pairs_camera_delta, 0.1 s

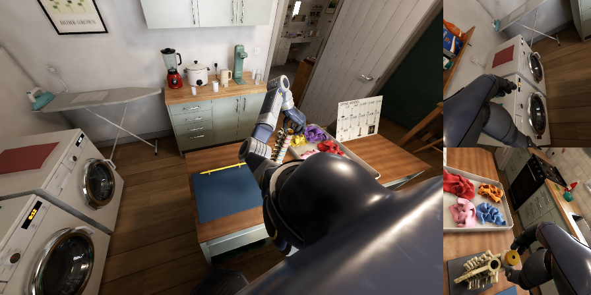R 338 -80 723, 0 71 70, 92 28 -28, 30, tips 15 24 124, 24 70 126, 7 69 125, -10 40 62, -21 39 56. L -564 152 218, 0 71 70, 64 54 -54, 96, tips 15 12 123, 21 -106 124, 4 -106 125, -13 -107 122, -28 -104 102. Base. Head -40 45. Camera 1626, 0 -71 -70

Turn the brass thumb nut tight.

R: position x=+0 y=+0 z=+0 rotation rx=+0.0 ry=-2.3 rz=-2.3 grip=+1 thumb thumb_x=+0 thumb_y=+0 thumb_z=+0 index index_x=+0 index_y=+0 index_z=-1 middle middle_x=+0 middle_y=+1 middle_z=+0 ring ring_x=+0 ring_y=+0 ring_z=+2 little little_x=+0 little_y=+0 little_z=+3 | L: rotation rx=+0.0 ry=+0.0 rz=+0.0 | base forward=+0 left=+0 turn_left=+0.0 | head pan=+0.1 tilt=+0.0
